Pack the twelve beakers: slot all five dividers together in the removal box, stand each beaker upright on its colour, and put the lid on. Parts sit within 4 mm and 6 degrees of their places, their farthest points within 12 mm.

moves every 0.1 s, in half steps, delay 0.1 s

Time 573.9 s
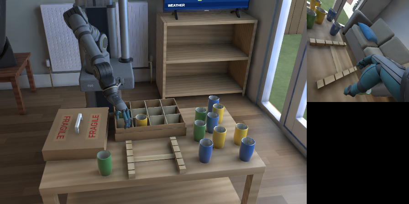C530 R466664485500600501559501419065t513500605i518578605m504578605e413579565

R433514377497526499500
R439534383497526499500
R447554399500524500500
R466568432498518501500
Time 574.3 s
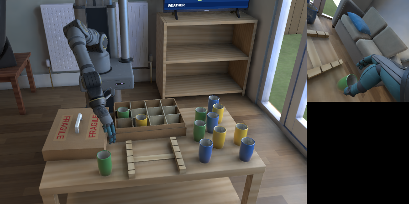C530 R455667465500600500546500411065t513500605i518578605m504578605e414591556

R482566464
R495544489
hold
R500504500
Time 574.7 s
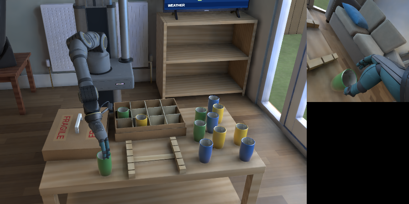C530 R452677458500600500541500409065t513500605i518578605m504578605e417603551

R500500500
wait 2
R498512501
R499530503
R499544503t500505500i500496500m500495500
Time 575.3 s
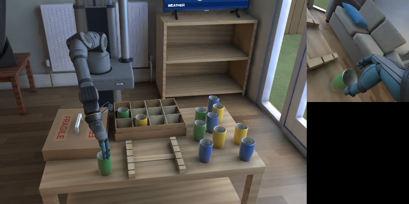C530 R452677458500600500541500409065t513500605i518578605m504578605e417603551

R499544503
R498534501t500505500i500496500m500495500
Rt500505500i500496500m500495500
Rt500505500i500496500m500495500
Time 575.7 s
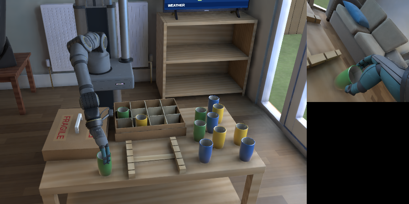C530 R452684458500600500541500409057t513504605i518574605m504573605e417607550

Ri500496500m500495500
Rt500504500i500495500m500495500
Rt500499500i500495500m500500499
Rt500501500i500500499m500499500
Rt500508500i500497500m500498500
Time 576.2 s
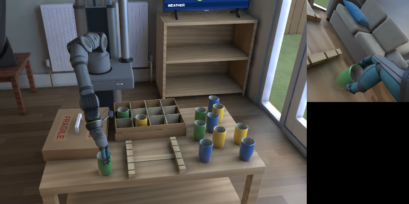C530 R451685458500600500541500409050t513506605i518569606m504569605e417608550

Rt501515499i500494500m500495500
Rt501518498i500490499m500494498
Rm500493498
Rt501517498i499488499m500492499
R500496500m500492499
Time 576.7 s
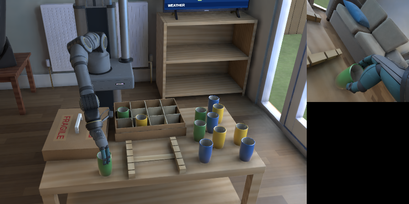C530 R451685458500600500541500409047t513509605i518569605m504568605e417608550

R500488500
R500474500
R498450501
R501426502500496500500
